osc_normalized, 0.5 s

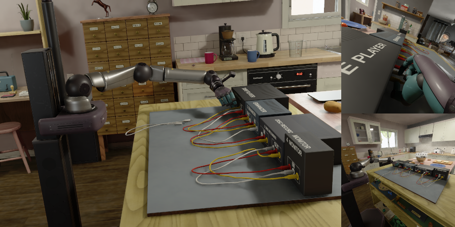R 768 38 50, 37 -41 -84, -4 -91 42, 9, tips 17 30 106, 18 64 108, 7 44 72, -10 41 63, -21 40 57. Base. Camera 419 -1658 547, 2 96 -28, 100 -5 -8

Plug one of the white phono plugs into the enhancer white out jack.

[-0.515, -0.034, 0.081, 0.167, 0.047, 0.039, 0.77, 0.000, 0.000, 0.000, 0.000, 0.000, 0.000, 0.000, 0.000, 0.000, 0.003, -0.004, 0.016, -0.003, 0.000, 0.008, 0.000, 0.000, 0.000]
